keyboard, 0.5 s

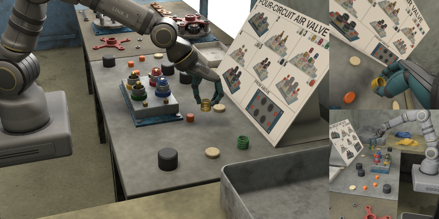R 101 482 905, 0 100 0, 99 -1 -13, 22, tips 13 20 105, 20 55 106, 5 54 106. Base. Camera 562, -1 49 87, 100 2 0

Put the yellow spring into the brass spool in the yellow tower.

> a82 r35 w68 e6 x15 thumb -1 3 -1 index 0 -2 -1 middle 0 -1 0
